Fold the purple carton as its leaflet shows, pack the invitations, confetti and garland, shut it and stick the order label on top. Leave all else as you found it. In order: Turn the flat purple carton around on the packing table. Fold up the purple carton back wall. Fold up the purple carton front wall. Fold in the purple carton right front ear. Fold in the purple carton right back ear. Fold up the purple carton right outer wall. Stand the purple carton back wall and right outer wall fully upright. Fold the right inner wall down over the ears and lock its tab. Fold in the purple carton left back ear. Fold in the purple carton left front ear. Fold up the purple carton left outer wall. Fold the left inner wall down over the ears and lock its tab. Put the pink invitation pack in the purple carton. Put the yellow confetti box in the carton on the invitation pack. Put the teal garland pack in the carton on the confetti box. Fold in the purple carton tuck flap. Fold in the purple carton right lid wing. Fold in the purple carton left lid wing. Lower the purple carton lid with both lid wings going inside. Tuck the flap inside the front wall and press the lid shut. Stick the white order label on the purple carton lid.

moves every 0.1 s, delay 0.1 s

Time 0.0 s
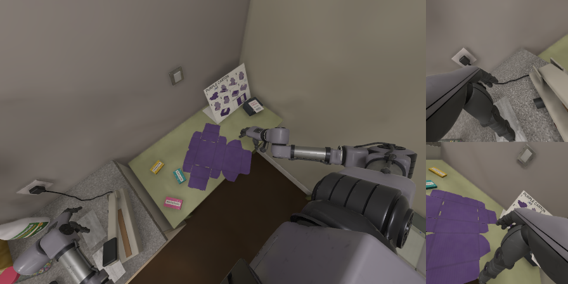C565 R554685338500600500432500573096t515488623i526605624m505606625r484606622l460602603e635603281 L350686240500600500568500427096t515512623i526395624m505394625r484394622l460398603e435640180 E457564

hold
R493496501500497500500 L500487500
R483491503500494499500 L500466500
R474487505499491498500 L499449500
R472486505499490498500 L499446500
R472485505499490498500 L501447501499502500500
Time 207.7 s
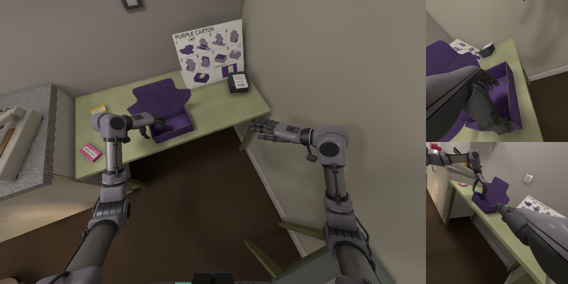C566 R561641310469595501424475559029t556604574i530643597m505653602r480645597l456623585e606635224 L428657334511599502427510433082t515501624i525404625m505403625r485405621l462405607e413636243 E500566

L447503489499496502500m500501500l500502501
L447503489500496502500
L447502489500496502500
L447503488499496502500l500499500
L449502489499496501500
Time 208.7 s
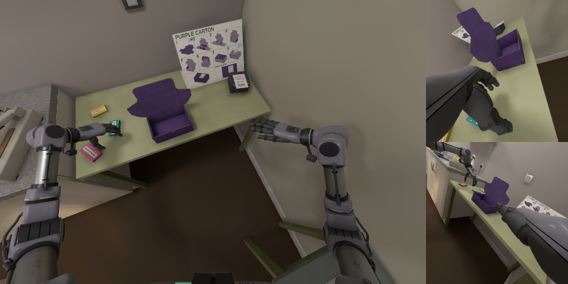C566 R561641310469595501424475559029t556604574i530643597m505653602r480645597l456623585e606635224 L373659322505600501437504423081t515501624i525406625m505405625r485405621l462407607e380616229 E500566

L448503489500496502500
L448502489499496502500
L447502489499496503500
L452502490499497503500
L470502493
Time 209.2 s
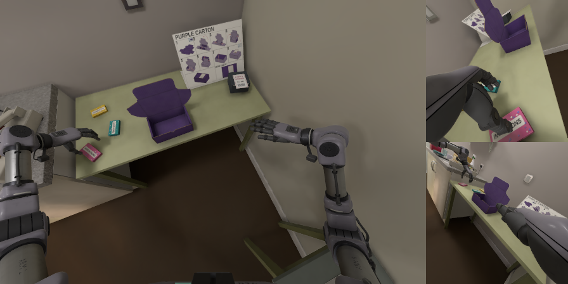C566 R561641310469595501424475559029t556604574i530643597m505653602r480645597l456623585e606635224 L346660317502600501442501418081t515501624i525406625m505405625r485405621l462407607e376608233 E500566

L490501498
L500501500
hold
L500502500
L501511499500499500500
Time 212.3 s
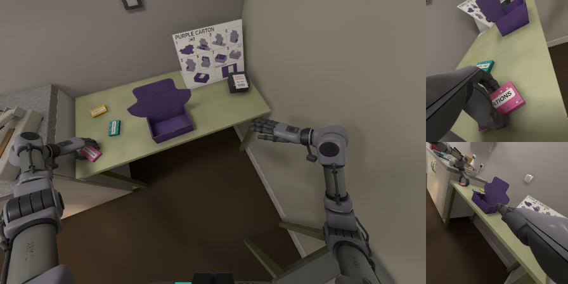C566 R561641310469595501424475559029t556604574i530643597m505653602r480645597l456623585e606635224 L339678314500600500444500417055t515489624i524419625m505419625r486419622l465418609e382606247 E500566

Lt501488499m500503499r500502500
Lt501488499i499507499m500504499
Ll500501500
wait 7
L500499500
L500493500
L499484500
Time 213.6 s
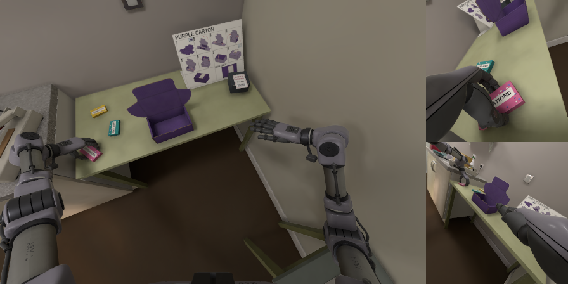C566 R561641310469595501424475559029t556604574i530643597m505653602r480645597l456623585e606635224 L339678314500600500444500417053t515487624i524419625m505419625r486419622l466424609e382606247 E500566

L499473500
L500465500
L501461500
L501463500
L500476500
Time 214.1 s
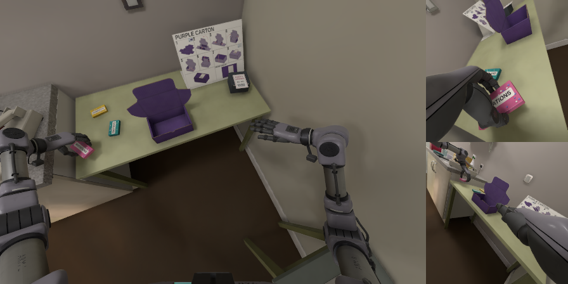C566 R561641310469595501424475559029t556604574i530643597m505653602r480645597l456623585e606635224 L339662315500600500444500417053t515487624i524419625m505419625r486419622l466424609e377607237 E500566

hold
hold
hold
L519497505500495500500
L540495509500490500500
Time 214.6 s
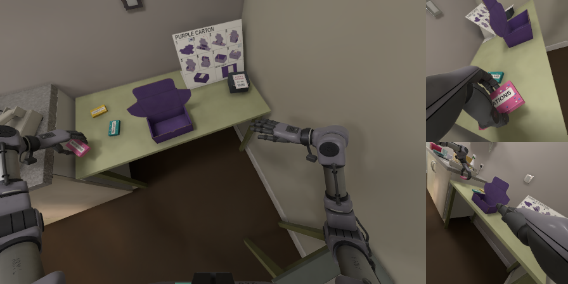C566 R561641310469595501424475559029t556604574i530643597m505653602r480645597l456623585e606635224 L340658315500600500445500417053t515487624i524419625m505419625r486419622l466424609e375605234 E500566

L554497509500488500500
L556497510500487499500
L554495511501488499500
L553495511501488499500
L553496511500488499500
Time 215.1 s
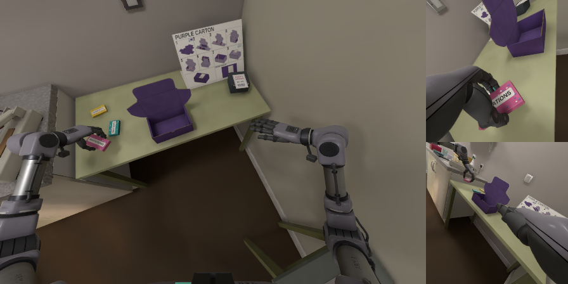C566 R561641310469595501424475559029t556604574i530643597m505653602r480645597l456623585e606635224 L366656320500600500464500407053t515487624i524419625m505419625r486419622l466424609e373610219 E500566

L553496511500488500500
L552496513500488500500
L552497515500488500500
L551498518500489500500
L550499520500489500500
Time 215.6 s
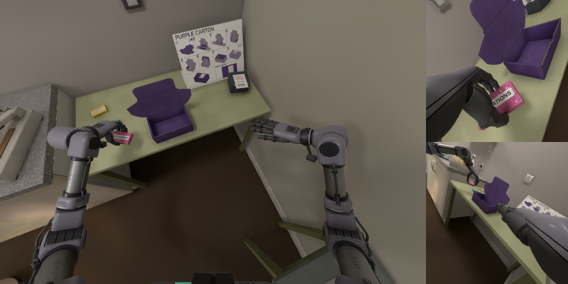C566 R561641310469595501424475559029t556604574i530643597m505653602r480645597l456623585e606635224 L393654326500600500485500401053t515487624i524419625m505419625r486419622l466424609e389629224 E500566

L550499521500489500500
L549500521500490500500
L549500521500490500500
L549500522500490500500
L550500522500490501500
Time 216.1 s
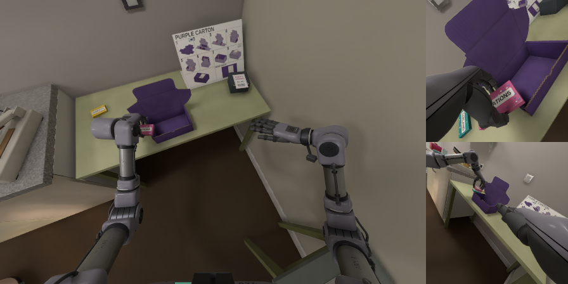C566 R561641310469595501424475559029t556604574i530643597m505653602r480645597l456623585e606635224 L419654337501600500504500400053t515487624i524419625m505419625r486419622l466424609e425642240 E500566

L548500522500490501500
L549501523500490501500
L545504523500491500500
L530517523500493500500
L513533521
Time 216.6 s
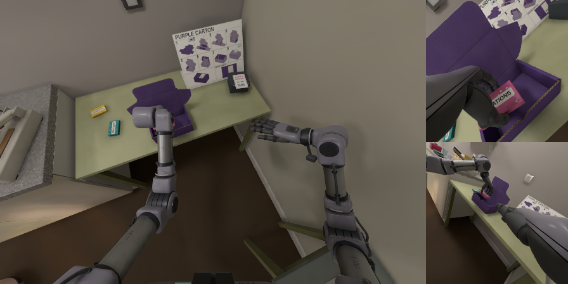C566 R561641310469595501424475559029t556604574i530643597m505653602r480645597l456623585e606635224 L443655348501600500521500402053t515487624i524419625m505419625r486419622l466424609e457639250 E500566

L501546514
L497549505
L498537500
L498522499
L498511500
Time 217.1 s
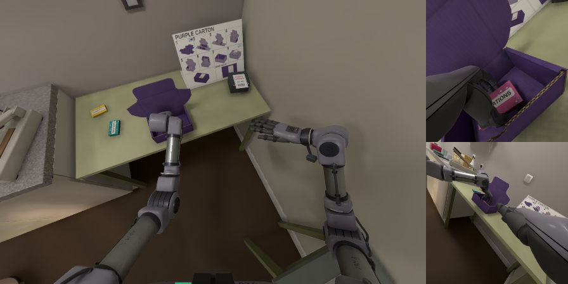C566 R561641310469595501424475559029t556604574i530643597m505653602r480645597l456623585e606635224 L445675353500600500523500403053t515487624i524419625m505419625r486419622l466424609e458639250 E500566

L499508500
L500505500
L500502500
hold
L499500500500499500500
hold
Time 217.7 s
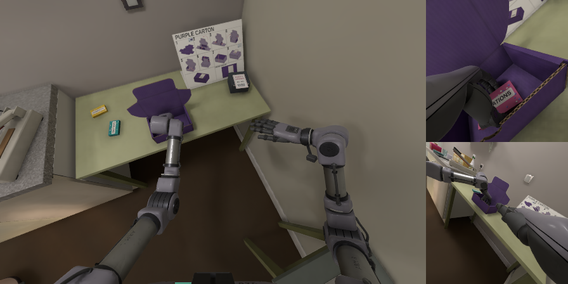C566 R561641310469595501424475559029t556604574i530643597m505653602r480645597l456623585e606635224 L444678353500600500523500403053t515487624i524419625m505419625r486419622l466424609e458639249 E500566

hold
Lt500491499i500505500m500502500
Lt500497500i500502500m500501500r500501500
Lt500501500i500499500m500499500r500499500
Ll500499500
Li500499500m500499500r500499500l500498500
Lt500501500i500499500m500499500r500498500
Lt500503500i500497500m500497500r500497500l499496500
Lt500508500i501494500m500494500r499493500l499493500
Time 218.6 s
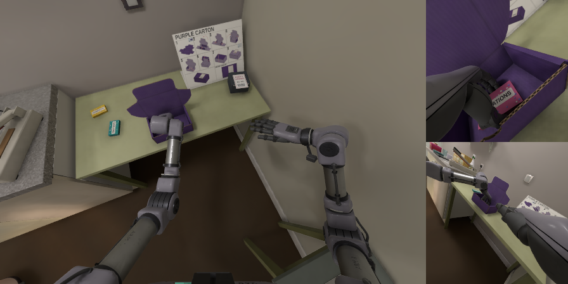C566 R561641310469595501424475559029t556604574i530643597m505653602r480645597l456623585e606635224 L444677353500600500523500403057t515489624i524417625m505417625r486417622l466422609e458639249 E500566

Lt500506500l498490500
Lt500503500l499494501
Lr500499500
Ll500499500
hold
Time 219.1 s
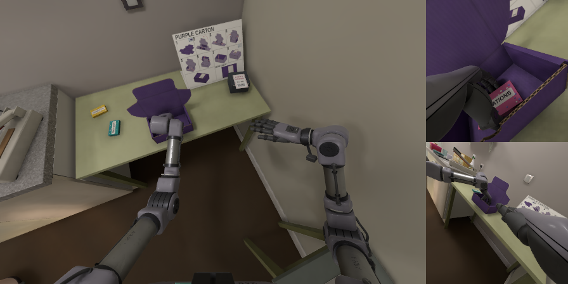C566 R561641310469595501424475559029t556604574i530643597m505653602r480645597l456623585e606635224 L444678353500600500523500403068t515495624i524412625m505412625r485411622l464414610e458639249 E500566

hold
L500497500
L500483500
L500467500
L500459501
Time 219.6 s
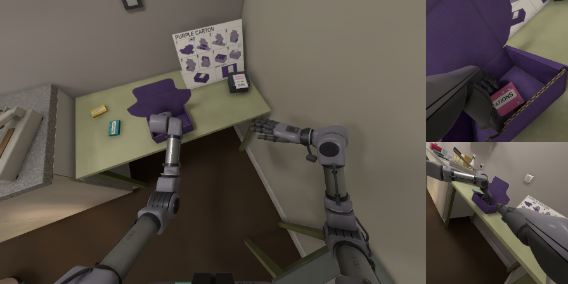C566 R561641310469595501424475559029t556604574i530643597m505653602r480645597l456623585e606635224 L444673353500600500523500403068t515495624i524412625m505412625r485411622l463411609e458639250 E500566

L501458499
L504463491
L507469484
L506483487
hold
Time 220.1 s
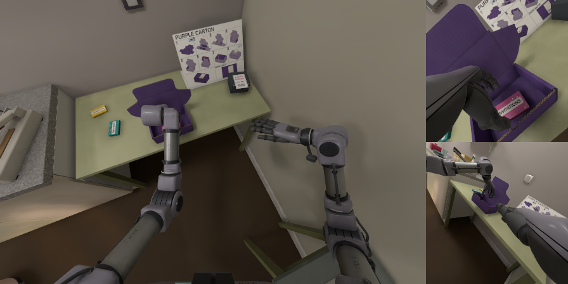C566 R561641310469595501424475559029t556604574i530643597m505653602r480645597l456623585e606635224 L446654349500600500523500403068t515495624i524412625m505412625r485411622l463411609e461637252 E500566

L500499500
hold
L497500499
L482500492500499500500
L465500485500498500500
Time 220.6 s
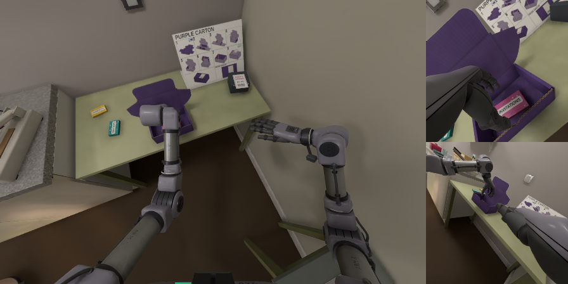C566 R561641310469595501424475559029t556604574i530643597m505653602r480645597l456623585e606635224 L445654348500600500523500403068t515495624i524412625m505412625r485411622l463411609e462637251 E500566

L454500480500497500500
L453501480500497500500
L454500480500497500500
L455500481500497500500
L455500480500496500500
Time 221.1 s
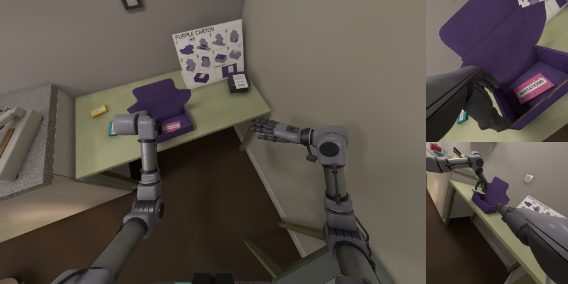C566 R561641310469595501424475559029t556604574i530643597m505653602r480645597l456623585e606635224 L423654338500600500528500404068t515495624i524412625m505412625r485411622l463411609e443643245 E500566

L454500480
L454500480499497500500
L457500482500497500500
L474500489500498500500
L490500495
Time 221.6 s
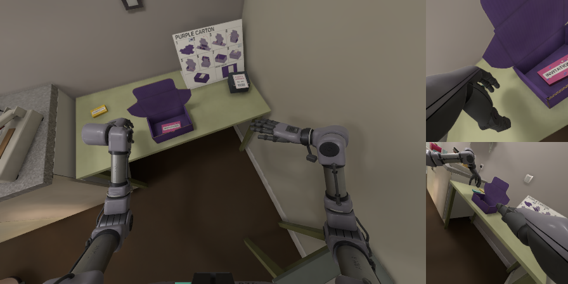C566 R561641310469595501424475559029t556604574i530643597m505653602r480645597l456623585e606635224 L400654329500600500534500406068t515495624i524412625m505412625r485411622l463411609e417642234 E500566

L500500500
hold
B501500500
B508503500
B520509500
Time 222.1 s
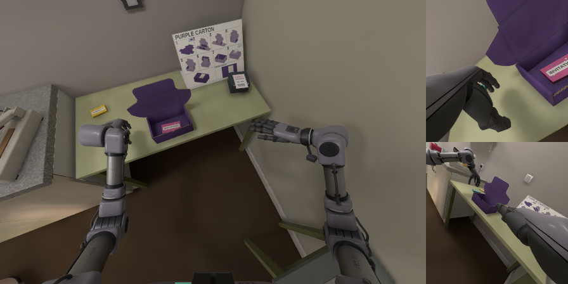C566 R561641310469595501424475559029t556604574i530643597m505653602r480645597l456623585e606635224 L399654328500600500534500406068t515495624i524412625m505412625r485411622l463411609e414641232 E500566

B535515500
B547520500
B554523500
B555524500
B551522500
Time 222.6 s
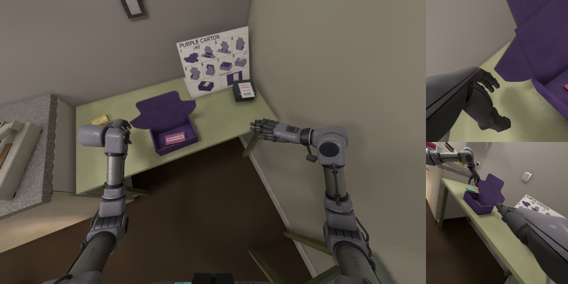C566 R561641310469595501424475559029t556604574i530643597m505653602r480645597l456623585e607635221 L399654328500600500534500406068t515495624i524412625m505412625r485411622l463411609e415641229 E500566

B542518500
B530512500
B514506500
hold
hold
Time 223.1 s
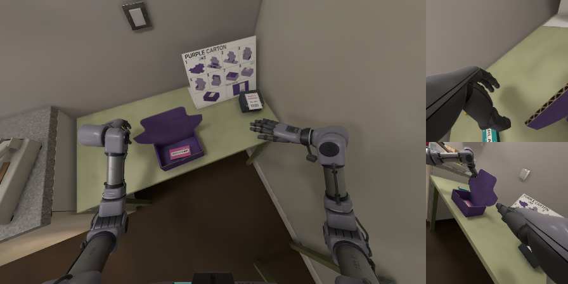C566 R561641311469595501424475559029t556604574i530643597m505653602r480645597l456623585e606635224 L399653329500600500534500406068t515495624i524412625m505412625r485411622l463411609e414642232 E500566

hold
hold
hold
hold
L482503505500498500500t500501500i500499500m500499500r500499500l500499500
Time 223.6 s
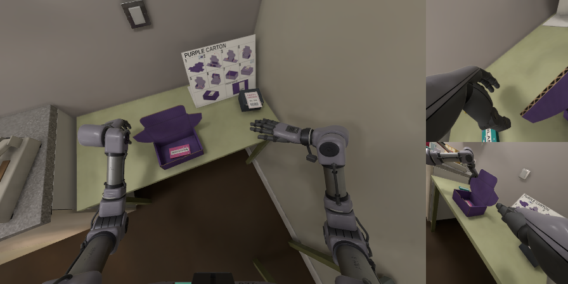C566 R561641310469595501424475559029t556604574i530643597m505653602r480645597l456623585e606635224 L399654328500600500534500406068t515495624i524412625m505412625r485411622l463411609e414641232 E500566

L464504512500495500500t500504500i500496500m500496500r500496500l499496499
L453504515500494500500
L455505514500494500500m500497500
L456507513500494500500
L455506514500494501500
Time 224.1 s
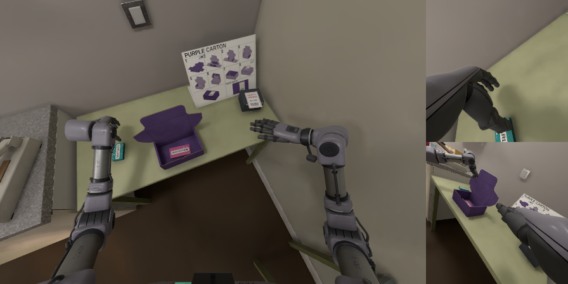C566 R561641310469595501424475559029t556604574i530643597m505653602r480645597l456623585e606635224 L381656334501600499541499409076t515499624i525408625m505408625r485407622l462408608e405636236 E500566

L454505514501494501500
L455505514501494501500
L455506514500494501500
L456506514500494501500
L456505515501494501500
